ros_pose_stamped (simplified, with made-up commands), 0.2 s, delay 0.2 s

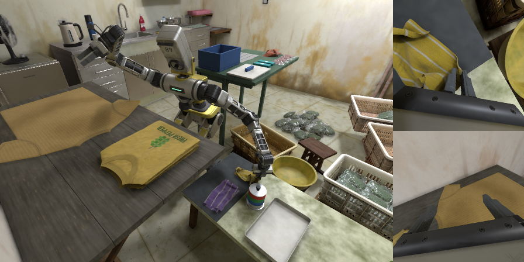R 515 -226 750, 81 -35 -46, -39 -92 1, 110. L 45 574 18, -24 -16 -96, -55 84 -1, 12. Base. Camera 1018 773 1003, -68 -47 -56, -56 83 -2
right_pose: {position: {x: 0.5145, y: -0.2262, z: 0.7500}, orientation: {x: 0.838, y: -0.168, z: 0.507, w: 0.108}}
right_gripper: {position: 0.1100}
left_pose: {position: {x: 0.0448, y: 0.5742, z: 0.0185}, orientation: {x: 0.281, y: -0.948, z: 0.045, w: 0.142}}
left_gripper: {position: 0.0120}
base: {forward: 0.0000, left: 0.0000, turn_left: 0.000}

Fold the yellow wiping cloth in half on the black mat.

right_pose: {position: {x: 0.5145, y: -0.2260, z: 0.7501}, orientation: {x: 0.838, y: -0.168, z: 0.507, w: 0.108}}
left_pose: {position: {x: 0.0409, y: 0.5797, z: 0.0164}, orientation: {x: 0.281, y: -0.948, z: 0.042, w: 0.144}}
left_gripper: {position: 0.0061}
base: {forward: 0.0000, left: 0.0001, turn_left: 0.000}
